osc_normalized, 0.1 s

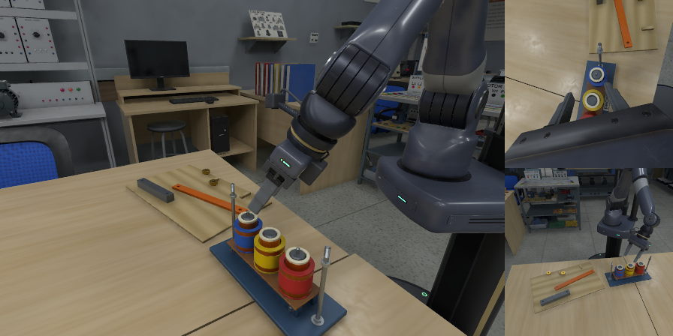R 509 230 935, 44 -25 -86, -49 -87 0, 59. Base. Camera 540 636 1160, -2 -92 -39, -100 2 1

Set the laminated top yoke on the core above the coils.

[0.091, -0.099, 0.043, -0.011, -0.026, -0.016, 0.23, 0.000, 0.000, 0.000]
